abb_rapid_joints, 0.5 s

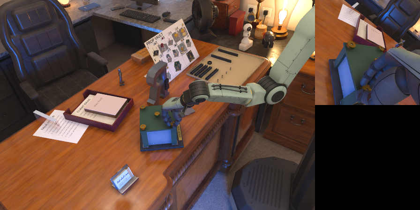R joints -41 19 93 -31 -90 52, 583 309 152, 0 0 -100, 96 -29 0, 12, tips 28 41 148, 30 71 149, 7 75 150, -14 52 67. Torso joints 727. Base. Camera 243 1076 983, 36 -67 -65, -91 -41 -8
MoveAbsJ [-40.6,19.1,92.7,-30.6,-89.6,51.6], vmax, fine, tool0;
g_MoveTo 12.4;
Set_thumb [27.9,41.4,147.9];
Set_index [30.5,71.1,148.8];
Set_middle [7.4,74.7,149.8];
Set_ring [-14.2,51.5,67.0];
Set_torso [727.1];
Set_base [0.0,0.0,0.0];

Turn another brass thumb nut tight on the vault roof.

MoveAbsJ [-40.8,19.3,92.7,-31.6,-91.3,54.0], vmax, fine, tool0;
g_MoveTo 0.0;
Set_thumb [24.1,68.9,136.5];
Set_index [28.6,57.8,144.0];
Set_middle [7.0,58.5,142.6];
Set_ring [-14.2,51.6,66.9];
Set_base [0.3,0.0,-0.1];
